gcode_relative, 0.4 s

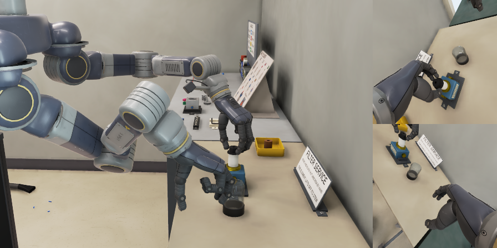R 442 -199 123, 1 1 -100, 93 38 1, 66, tips 15 6 124, 24 87 125, 6 88 125, -10 40 66, -22 39 60. L 546 113 120, 0 0 -100, -73 69 0, 30, tips 15 -24 124, 24 -70 125, 6 -69 125, -10 -41 62, -22 -40 56. Base. Camera 401 -905 491, 2 96 -28, 100 -2 -1

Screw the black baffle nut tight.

T1 G91 G1 X0.0 Y0.0 Z0.0 A0.0 B0.0 C0.0 S66.5
T2 G91 G1 X-0.4 Y-0.4 Z0.1 A0.2 B0.0 C37.5 S30.3
T2 M100 (ring) 0.1 0.1 2.6
T2 M100 (little) 0.3 0.2 1.2
